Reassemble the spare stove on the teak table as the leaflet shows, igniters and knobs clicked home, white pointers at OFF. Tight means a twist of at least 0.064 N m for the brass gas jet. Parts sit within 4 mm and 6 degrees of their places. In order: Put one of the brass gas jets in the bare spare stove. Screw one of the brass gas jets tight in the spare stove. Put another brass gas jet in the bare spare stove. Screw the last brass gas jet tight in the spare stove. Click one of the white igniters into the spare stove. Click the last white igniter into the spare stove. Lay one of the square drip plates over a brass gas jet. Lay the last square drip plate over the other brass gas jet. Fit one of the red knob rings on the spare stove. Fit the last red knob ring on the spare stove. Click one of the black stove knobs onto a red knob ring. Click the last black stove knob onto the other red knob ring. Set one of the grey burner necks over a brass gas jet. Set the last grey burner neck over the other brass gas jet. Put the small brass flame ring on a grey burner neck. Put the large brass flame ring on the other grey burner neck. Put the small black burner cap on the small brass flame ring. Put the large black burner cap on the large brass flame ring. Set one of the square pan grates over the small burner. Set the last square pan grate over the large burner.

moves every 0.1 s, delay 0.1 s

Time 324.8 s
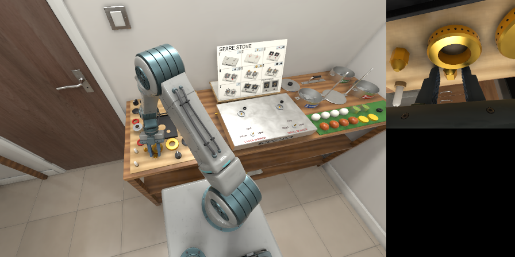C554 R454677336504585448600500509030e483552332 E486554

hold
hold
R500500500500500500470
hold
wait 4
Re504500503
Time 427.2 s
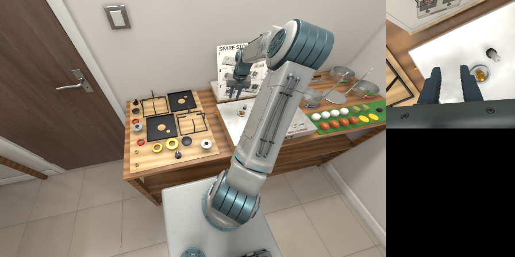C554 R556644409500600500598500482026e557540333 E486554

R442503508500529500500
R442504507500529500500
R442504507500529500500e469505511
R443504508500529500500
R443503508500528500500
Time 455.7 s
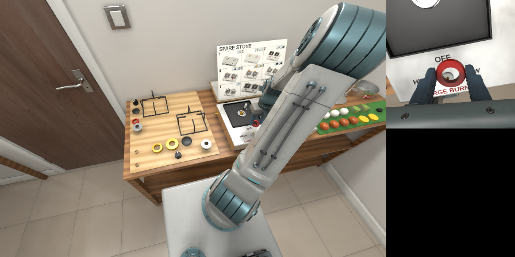C554 R584651368499600500600501509040e560528312 E486554

R556500505500501500500
R556500504500502500500
R556500504
R555500504500501499500
R556500504500501499500
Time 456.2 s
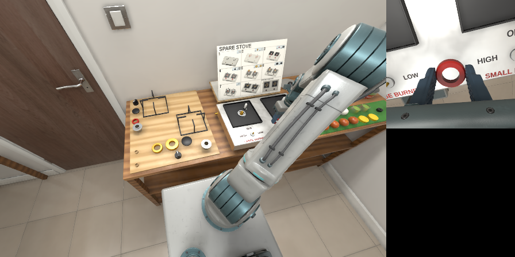C554 R614651371499600500600501506040e574536314 E486554

R555501504500502500500
R549507504
R540515503
R523520502
R509520501500501499500
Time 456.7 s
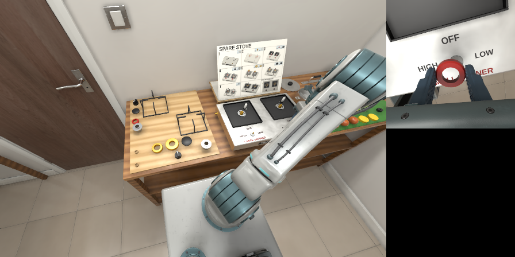C554 R638655372499600500600501505040e588548317 E486554

R501512501
hold
hold
R499500499
hold
R500500500
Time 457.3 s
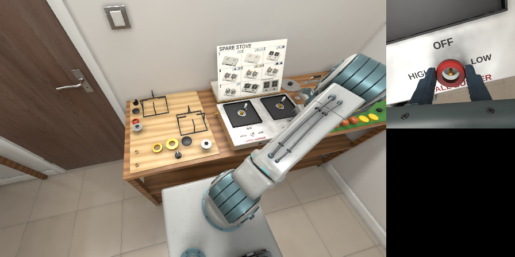C554 R639659373500600500600500504040e590551319 E486554

hold
R500504501
R500508501
R500509501
R500508500
hold
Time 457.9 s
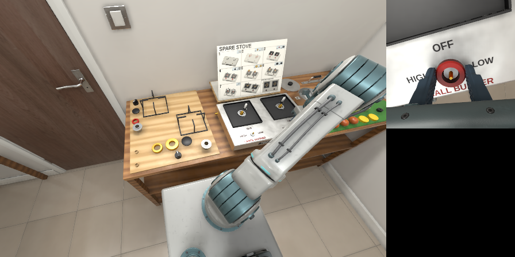C554 R639662373500600500600500504040e591553319 E486554

R500502500
hold
hold
R500500500
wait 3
R500500500500500500512
hold
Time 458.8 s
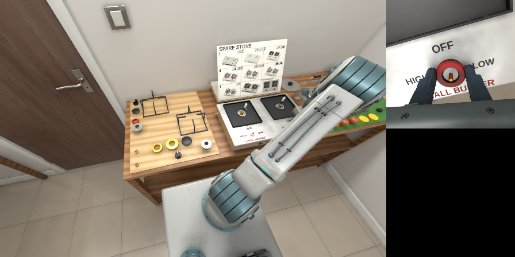C554 R639662373500600500600500504045e591553320 E486554

hold
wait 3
R497484500
R491470501
R474469502
R457480503
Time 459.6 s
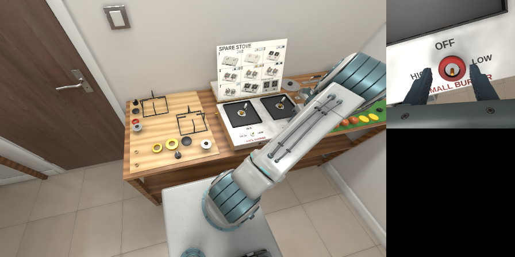C554 R638656373500600500600500504052e589550318 E486554

R447490505
R443496505
R443499505
R443500505
R443501505
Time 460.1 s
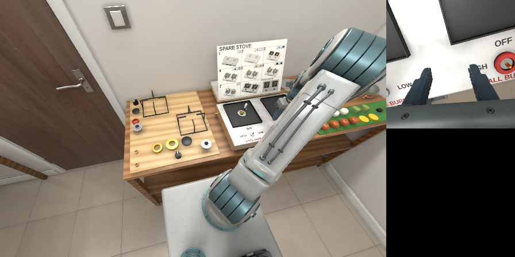C554 R612651375500600500600500504052e574538317 E486554

R443501505
R443501505
R443501505
R443501505
R443501505
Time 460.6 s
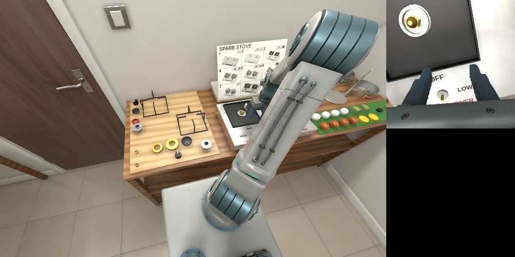C554 R582651378500600500600500504052e560532319 E486554

R443501505
R443501505
R443501505e480497503
R443501505
R444501505
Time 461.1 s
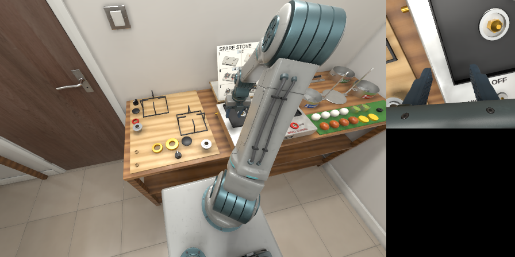C554 R552652381500600500600500504052e547529321 E486554

R443501505
R443501505
R443501505
R444501505
R444501505
